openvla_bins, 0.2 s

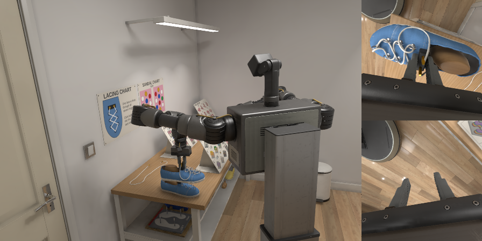R 402 212 1710, 7 96 27, -44 -21 87, 50. L 10 266 1521, 7 96 26, -95 -1 31, 18. Base. Camera 852, -7 -96 -25

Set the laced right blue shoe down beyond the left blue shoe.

128 128 128 128 128 128 116 128 128 129 128 128 128 0 165 127 119
